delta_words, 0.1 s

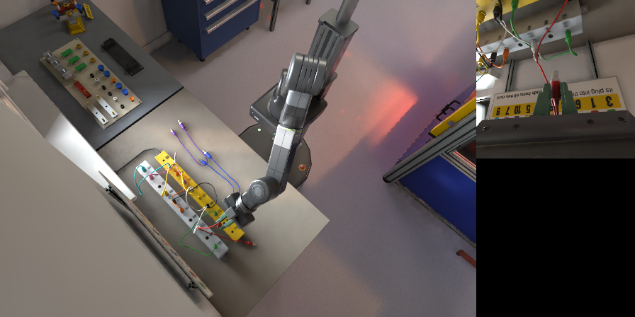R -9 1046 202, -58 74 -33, 52 2 -86, 14. Base. Camera 1302, 4 92 40, 100 -5 0

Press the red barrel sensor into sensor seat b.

R left 33 down 56 near 14 cw 4 tipright 2 close 14 B500500500
